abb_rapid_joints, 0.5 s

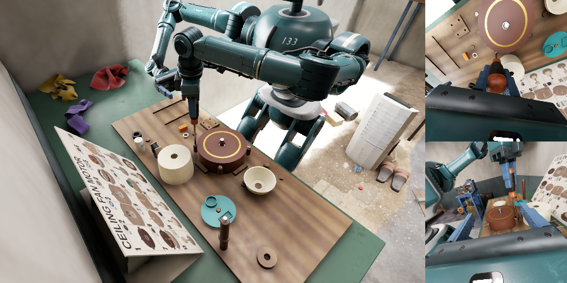R joints 110 72 -139 110 -162 -58 53, 382 -174 1010, 3 100 1, 100 -3 0, 100. L joints 108 10 -93 84 -72 91 -147, 449 -22 1039, 1 -2 -100, 65 76 -1, 29. Torso joints 361. Base. Camera 784 460 1485, -46 -54 -71, -75 66 -1
T_ROB_R: MoveAbsJ [110.1,72.1,-139.1,110.1,-162.5,-57.8,53.4], vmax, fine, tool0;
T_ROB_R: g_MoveTo 99.8;
T_ROB_L: MoveAbsJ [108.2,10.2,-93.4,83.8,-72.4,90.5,-147.3], vmax, fine, tool0;
T_ROB_L: g_MoveTo 28.9;
Set_torso [361.2];
Set_base [0.0,0.0,0.0];

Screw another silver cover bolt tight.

T_ROB_L: MoveAbsJ [109.8,9.9,-94.5,83.3,-70.7,90.5,-127.0], vmax, fine, tool0;
T_ROB_L: g_MoveTo 0.0;
Set_base [0.0,-0.1,0.0];
